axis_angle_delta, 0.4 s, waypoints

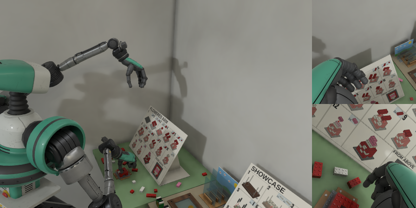R 449 -184 41, 8 -1 -100, 87 -49 8, 39, tips 14 10 124, 15 83 125, 7 44 74, -10 41 66, -22 39 59. L 506 -196 501, -27 -22 -94, -82 57 10, 45, tips 15 -17 124, 21 -77 125, 4 -77 125, -13 -77 122, -28 -80 109. Base. Camera -427 -862 878, 79 47 -38, 52 -85 3

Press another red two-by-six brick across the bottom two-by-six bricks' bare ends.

right position: 0.4 -0.1 0.5; rotation: -0.97 0.23 -0.04 0.8; gripper: 3.6; thumb: 0.2 0.2 0.1; index: 0.0 0.1 0.0; middle: 0.0 0.0 -0.1; ring: 0.0 0.0 0.0; little: 0.0 0.0 0.0
left position: 0.4 -0.1 -0.2; rotation: 0.36 0.93 0.07 0.2; gripper: 4.5; thumb: 0.0 0.0 0.0; index: 0.0 0.0 0.0; middle: 0.0 0.0 0.0; little: 0.0 0.0 0.0
